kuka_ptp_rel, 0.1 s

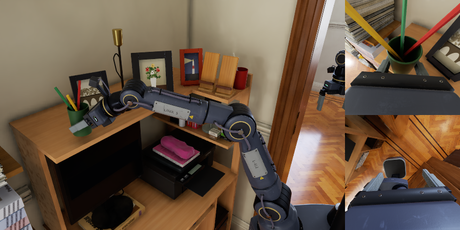R joints -12 12 10 73 -21 102 19, 420 -201 505, 0 0 -100, 0 -100 0, 110. L joints 57 8 -25 48 9 48 -10, 185 831 616, 24 82 -53, 96 -28 0, 61. Torso joints 548. Camera -558 597 1034, 88 -7 -48, -9 -100 -1

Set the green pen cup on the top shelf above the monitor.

L: PTP_REL {A1 1.98, A2 3.14, A3 0.03, A4 -4.13, A5 2.31, A6 1.21, A7 -0.41}
L: GRIP(50.2)
